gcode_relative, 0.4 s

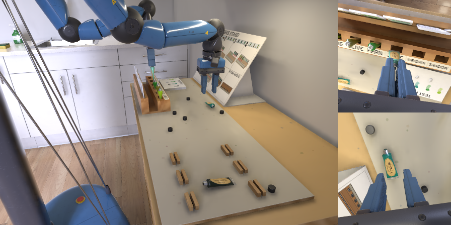R 596 -246 79, -1 4 -100, -90 44 2, 32. L 496 19 152, -6 -17 -98, 38 91 -18, 8. Base. Camera -3 -861 387, 50 75 -43, 83 -56 -3

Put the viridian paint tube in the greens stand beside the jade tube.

T1 G91 G1 X2.1 Y-6.1 Z-4.2 A-1.2 B0.0 C-0.6 S31.6
T2 G91 G1 X-0.6 Y0.9 Z-2.8 A0.2 B0.4 C0.7 S0.0
